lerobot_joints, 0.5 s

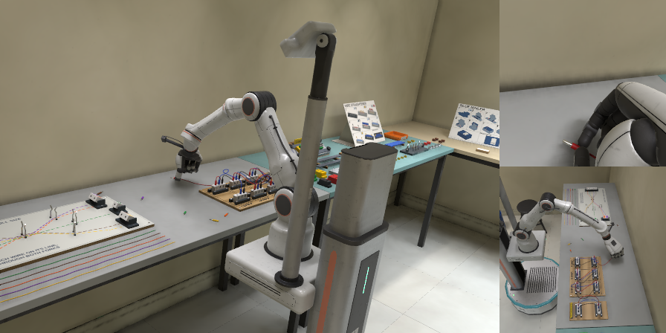R joints 6 34 91 -50 32 71, 785 -121 21, 13 11 -99, 66 -75 0, 0, tips 25 54 155, 27 76 157, 9 62 96, -14 59 85, -31 58 77. Torso joints 414. Base. Camera -766 1263 785, 61 -73 -31, -74 -66 12
{"j1.pos": 6.2, "j2.pos": 33.9, "j3.pos": 90.7, "j4.pos": -49.9, "j5.pos": 31.7, "j6.pos": 70.9, "grip.pos": 0, "thumb_x.pos": 24.5, "thumb_y.pos": 54.0, "thumb_z.pos": 154.6, "index_x.pos": 26.5, "index_y.pos": 75.6, "index_z.pos": 156.8, "middle_x.pos": 9.4, "middle_y.pos": 62.3, "middle_z.pos": 96.1, "ring_x.pos": -14.1, "ring_y.pos": 58.8, "ring_z.pos": 85.4, "little_x.pos": -30.6, "little_y.pos": 57.7, "little_z.pos": 77.5, "t1.pos": 413.9, "forward.pos": 0.0, "left.pos": 0.0, "turn_left.pos": 0.0}

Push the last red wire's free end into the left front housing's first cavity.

{"j1.pos": 5.6, "j2.pos": 31.1, "j3.pos": 90.4, "j4.pos": -49.7, "j5.pos": 37.4, "j6.pos": 63.1, "grip.pos": 0, "thumb_x.pos": 25.3, "thumb_y.pos": 60.1, "thumb_z.pos": 151.4, "index_x.pos": 27.5, "index_y.pos": 70.0, "index_z.pos": 153.7, "middle_x.pos": 9.4, "middle_y.pos": 63.4, "middle_z.pos": 89.4, "ring_x.pos": -14.9, "ring_y.pos": 60.5, "ring_z.pos": 78.9, "little_x.pos": -30.5, "little_y.pos": 59.7, "little_z.pos": 72.6, "t1.pos": 414.0, "forward.pos": 0.0, "left.pos": 0.0, "turn_left.pos": 0.0}
